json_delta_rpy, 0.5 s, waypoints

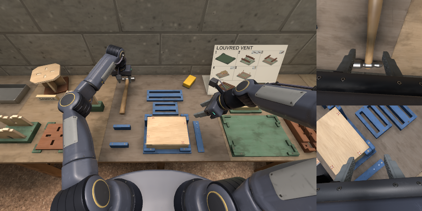R 406 -190 184, 31 44 -85, 82 -57 0, 60. L 699 211 84, 17 1 -99, -2 100 1, 55. Base. Head 0 53. Camera 48 0 700, 60 0 -80, 0 -100 0

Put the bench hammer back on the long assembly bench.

{"right": {"position": {"x": 0.0, "y": 0.1, "z": 0.2}}, "left": {"position": {"x": -63.5, "y": -7.9, "z": 64.3}, "rotation": {"roll": 0.1, "pitch": 0.2, "yaw": 0.1}, "grip": 0.64}, "base": {"forward": -0.1, "left": -0.1, "turn_left": 0.0}}
